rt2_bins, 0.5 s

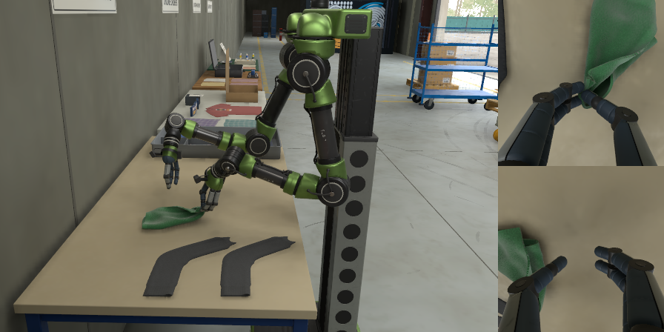R 570 -82 906, 0 6 -100, -12 -99 -6, 40, tips 0 -29 145, 12 28 146, -12 28 147. L 417 99 883, 31 0 -95, 51 -85 16, 0, tips 0 9 144, 12 -3 147, -12 -4 146. Base. Camera 251 1595 1556, 0 -95 -32, -100 -1 2

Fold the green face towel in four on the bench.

0 147 163 126 128 128 193 172 128 128 128 128 128 128 128 128 128 128 128 128 128 128 128 255 128 128 128 128 128 128 128 128 128 128 128 128
